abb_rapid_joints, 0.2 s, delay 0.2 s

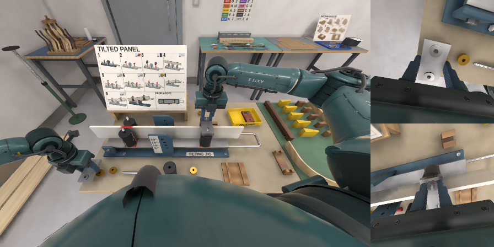R joints 82 50 -84 111 -97 91 -104, 435 -202 172, 3 0 -100, -27 -96 -1, 23. L joints 93 64 -121 112 -100 63 -145, 390 308 53, 1 0 -100, -26 -97 0, 48. Torso joints 427. Base. Head -15 49. Camera 105 -20 552, 64 -17 -75, -26 -97 0
T_ROB_R: MoveAbsJ [81.8,49.8,-84.0,110.7,-96.7,90.7,-104.1], vmax, fine, tool0;
T_ROB_R: g_MoveTo 22.5;
T_ROB_L: MoveAbsJ [92.6,63.9,-120.7,111.7,-100.5,63.0,-145.0], vmax, fine, tool0;
T_ROB_L: g_MoveTo 47.6;
Set_torso [426.7];
Set_base [0.0,0.0,0.0];
Set_head [-14.9,48.7];

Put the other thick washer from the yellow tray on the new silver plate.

T_ROB_R: MoveAbsJ [82.4,49.8,-83.6,110.6,-96.0,91.4,-104.2], vmax, fine, tool0;
T_ROB_R: g_MoveTo 32.8;
T_ROB_L: MoveAbsJ [92.6,64.0,-120.6,111.8,-100.4,63.1,-145.0], vmax, fine, tool0;
T_ROB_L: g_MoveTo 30.1;
Set_base [0.1,0.1,0.0];
